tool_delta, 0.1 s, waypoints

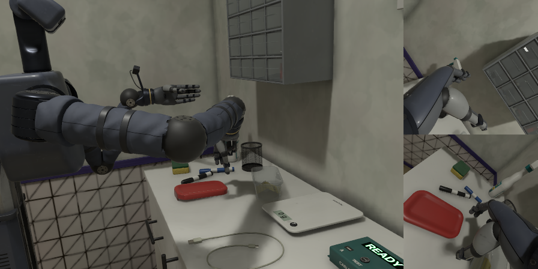R 44 353 1043, 1 100 -1, -18 1 98, 86, tips 15 -4 124, 23 97 126, 7 97 125, -10 41 66, -21 39 60. L -52 125 1255, 91 -2 -42, -42 -4 -91, 96, tips 15 12 123, 21 -106 124, 4 -106 125, -13 -107 122, -28 -104 102. Camera 1300, -2 23 97, 100 7 0

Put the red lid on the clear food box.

R525508502500505494499t500500500i500500500m500500500r500500500l500500500 L500500500
